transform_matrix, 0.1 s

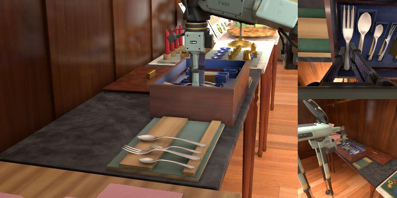R 521 163 896, 0 0 -100, 2 -100 0, 9. Base. Camera 265 1359 1197, 31 -91 -28, -95 -31 -2
matrix: 1.000 0.021 0.001 0.521 0.021 -1.000 -0.003 0.163 0.001 0.003 -1.000 0.896; gripper: 0.009
base: 0.000 0.000 0.000

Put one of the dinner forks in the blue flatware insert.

matrix: 1.000 0.020 0.002 0.521 0.020 -1.000 -0.001 0.163 0.002 0.001 -1.000 0.893; gripper: 0.000
